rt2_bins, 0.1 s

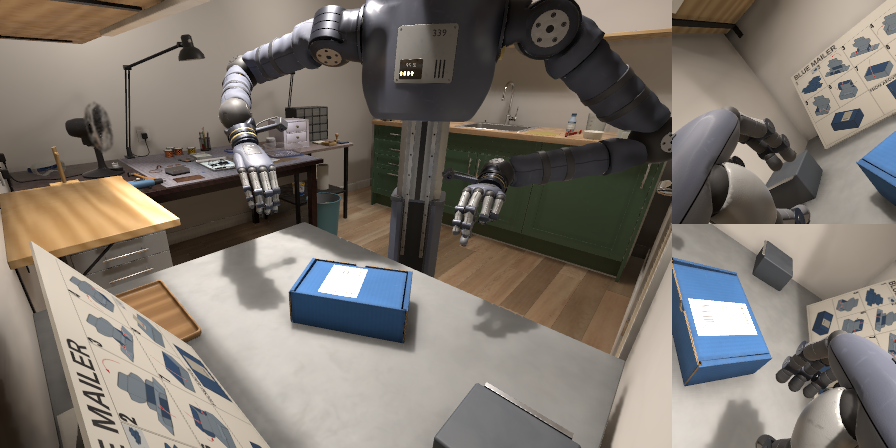R 325 -290 196, 10 10 -99, 65 75 14, 50, tips 15 15 124, 21 79 125, 4 80 126, -12 80 122, -27 82 109. L 293 122 171, 64 -16 -75, -73 18 -66, 40, tips 15 -20 125, 24 -74 126, 6 -74 125, -10 -40 66, -22 -39 59. Base. Camera 932 78 440, -87 -30 -39, -32 95 0

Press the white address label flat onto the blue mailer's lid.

1 128 128 128 128 128 128 123 128 128 128 128 128 128 128 128 128 128 128 128 128 128 128 128 128 128 128 128 128 149 128 128 128 128 128 128 128 128 128 128 128 128 128 128 128 128 128 128
